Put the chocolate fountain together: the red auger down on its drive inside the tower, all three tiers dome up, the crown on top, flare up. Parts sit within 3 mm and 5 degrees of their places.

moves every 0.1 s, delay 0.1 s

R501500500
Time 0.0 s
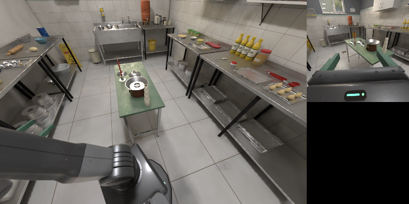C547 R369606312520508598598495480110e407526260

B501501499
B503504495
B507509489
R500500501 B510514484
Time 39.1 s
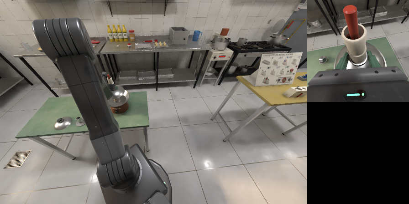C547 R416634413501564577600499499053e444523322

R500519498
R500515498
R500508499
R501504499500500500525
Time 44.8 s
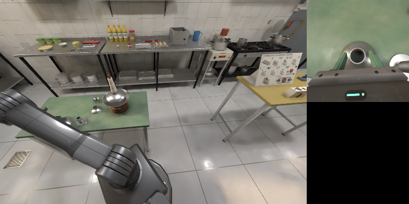C547 R305682366478577560594500534063e374570305

hold
R501499499500500500471
hold
hold
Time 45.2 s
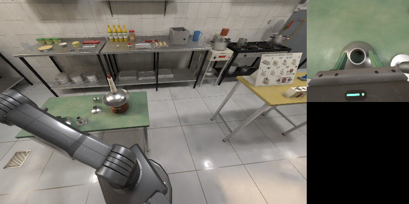C547 R305683366478577560594500534060e373570305

hold
hold
hold
R503489501500500500490
R506479503
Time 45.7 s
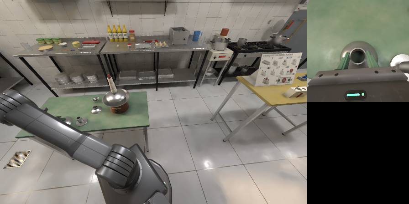C547 R306683366479577560594499534047e373570305

R515469508
R526463513
R532460517
R533460518
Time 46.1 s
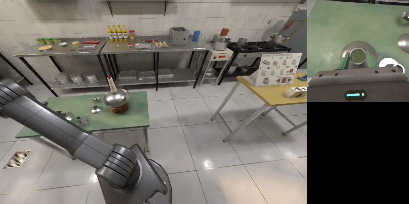C547 R313669371478577560594500534047e380560306

R533460519
R533459519
R533458519500503500500
R534458519500506500500
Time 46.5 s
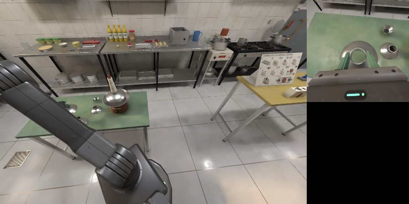C547 R327652379478577560594500534047e393545308

R534458518501511500500
R535457518501516500500
R535457518500518500500
R535458517500519500500
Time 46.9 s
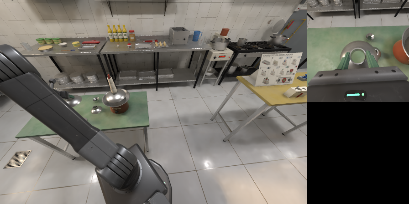C547 R341634387490577563599500516047e404534307

R535458516500519500500
R535457516501518500500
R535457517501515500500
R535458516500512500500
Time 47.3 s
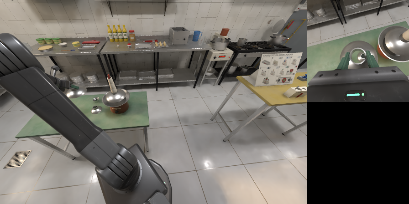C547 R356616395506577564600500490047e412528305

R536459516500507500500
R537461515
R538462515
R540464514
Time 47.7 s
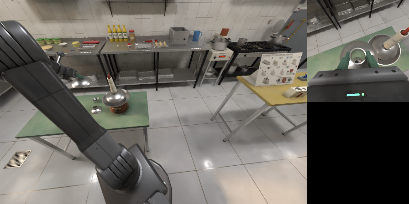C547 R372599402511577563598500482047e423522304

R543468514
R546472513
R549479512
R551486510
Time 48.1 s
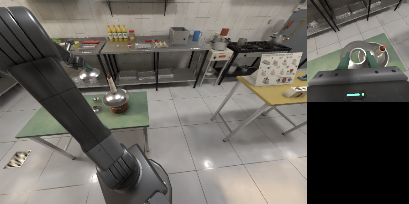C547 R390586408511577563598500482047e435517301

R552497509
R549506506
R539512504
R527514501
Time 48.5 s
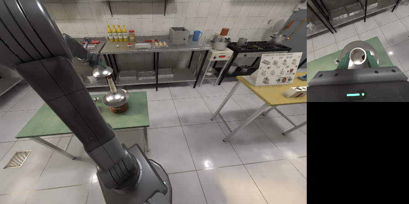C547 R411587413511577563598500482047e445513299

R513518500
R504521499
R500522499
R500521498
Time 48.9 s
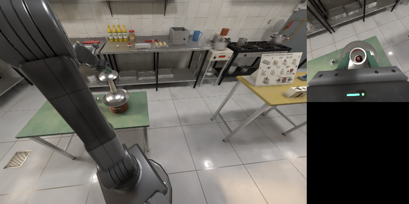C547 R416596413512577563598500482047e446514300

R500518498
R501515498
R501508499
hold
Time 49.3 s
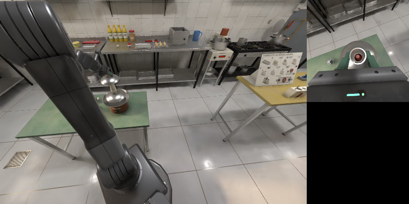C547 R417603413512577563598500482047e444515303

hold
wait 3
R499499498
hold
R500499498
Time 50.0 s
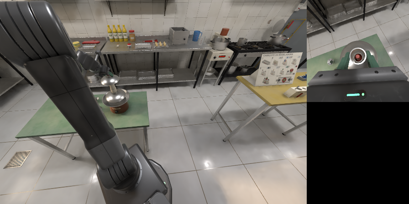C547 R416604413512577563598500482047e444515304

hold
hold
R501508499
R501518499
R501524499
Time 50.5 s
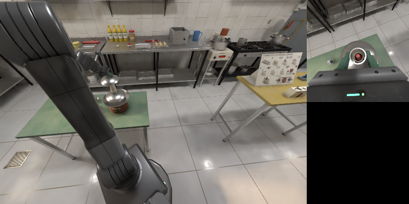C547 R416605413511577563598500482047e444515304

R500524498
R500518498
R501512499
R501510499
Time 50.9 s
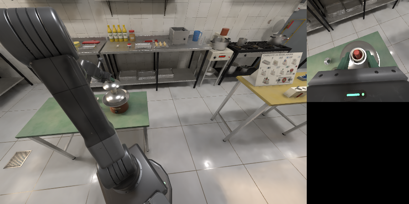C547 R416615413512577563598500482047e441517309

R500512498
R500516498
R500520499
R501520499
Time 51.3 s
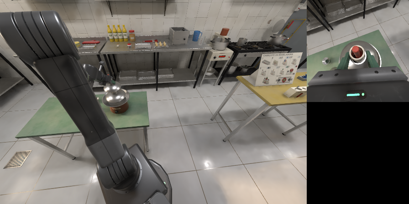C547 R416621413512577563598500482047e440519312

R501516499
R501509499
R501504499500500500525
R500501499
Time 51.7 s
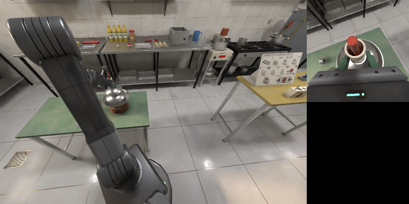C547 R416629413512577563598500482047e438521316

hold
hold
hold
hold
